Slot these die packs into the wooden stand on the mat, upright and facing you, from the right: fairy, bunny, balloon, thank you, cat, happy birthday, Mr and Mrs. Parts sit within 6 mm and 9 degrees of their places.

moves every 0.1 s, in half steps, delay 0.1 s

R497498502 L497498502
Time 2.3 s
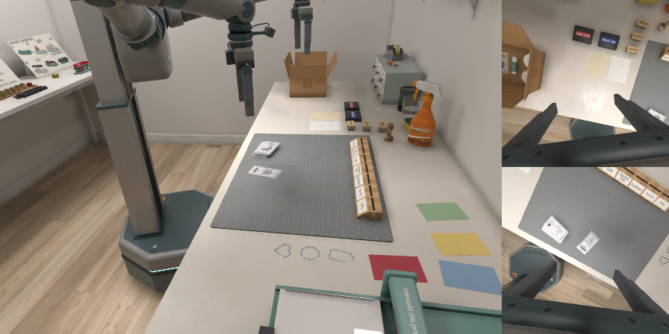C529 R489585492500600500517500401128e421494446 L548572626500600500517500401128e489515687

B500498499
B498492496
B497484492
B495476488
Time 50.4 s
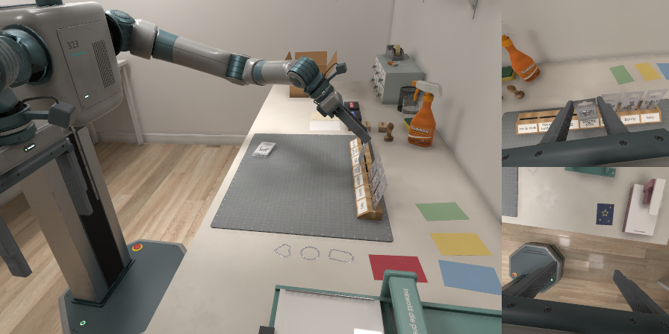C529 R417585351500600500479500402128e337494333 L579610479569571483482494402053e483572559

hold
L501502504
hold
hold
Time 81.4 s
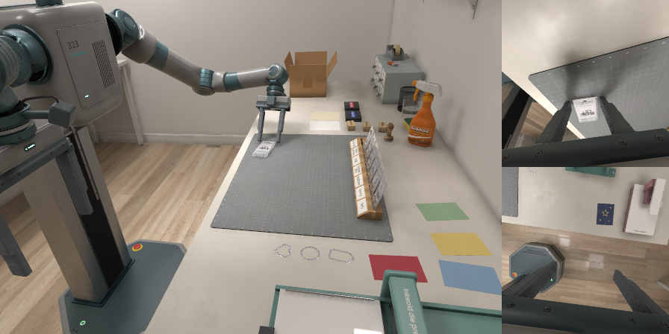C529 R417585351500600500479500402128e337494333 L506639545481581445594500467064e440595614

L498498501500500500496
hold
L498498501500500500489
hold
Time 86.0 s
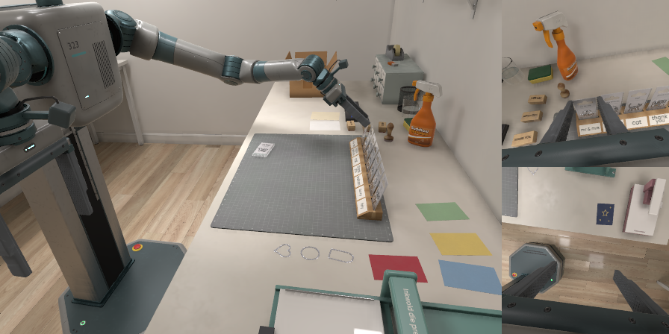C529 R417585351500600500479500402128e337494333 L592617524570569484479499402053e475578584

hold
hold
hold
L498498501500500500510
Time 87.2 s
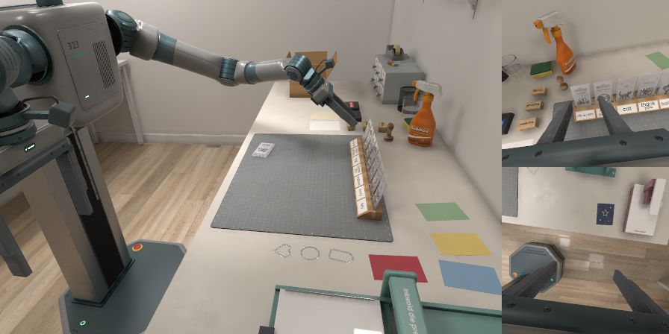C529 R417585351500600500479500402128e337494333 L578614523571569486479501402059e471580590

L404466458
L427472458
L457482470
hold
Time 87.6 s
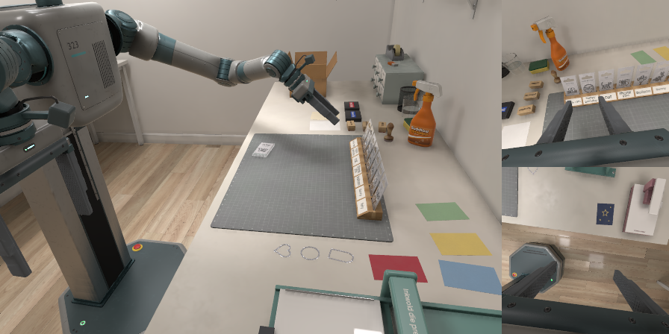C529 R417585351500600500479500402128e337494333 L562608516571569486479501402059e468582594

hold
hold
hold
hold
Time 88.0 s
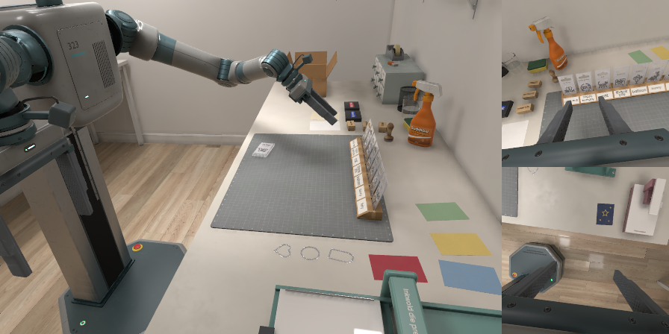C529 R417585351500600500479500402128e337494333 L561608515571569486479501402059e468582593

hold
hold
hold
hold
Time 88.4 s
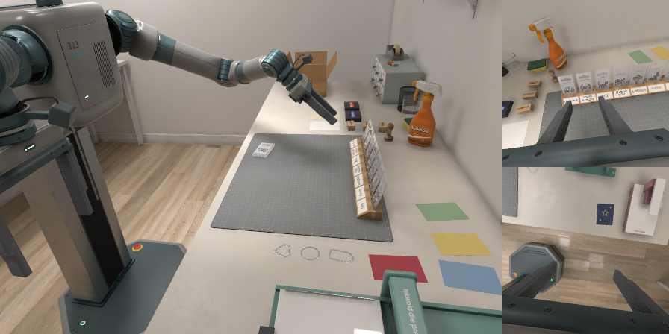C529 R417585351500600500479500402128e337494333 L561608515571569486479501402059e468582593

hold
hold
hold
hold
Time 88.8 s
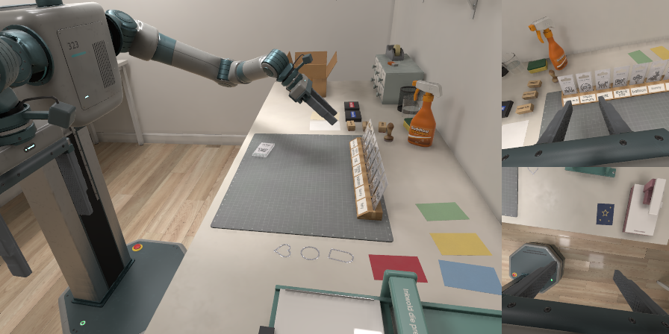C529 R417585351500600500479500402128e337494333 L561608515571569486479501402059e468582593

done
